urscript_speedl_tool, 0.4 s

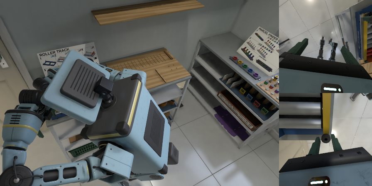R -498 998 715, 0 100 -1, 64 -1 -77, 36. L -398 815 478, 0 100 0, 18 0 98, 110. Base. Camera 1880, 5 75 66, 100 -7 0

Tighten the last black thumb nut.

speedl(in_tool([0.000, 0.000, 0.000, 0.00, -0.01, 1.00]), a=5) # right
rq_move(197) # right
speedl(in_tool([0.000, 0.000, 0.000, 0.00, 0.00, 0.00]), a=5) # left
rq_move(0) # left
set_base([0.000, 0.000, 0.000])
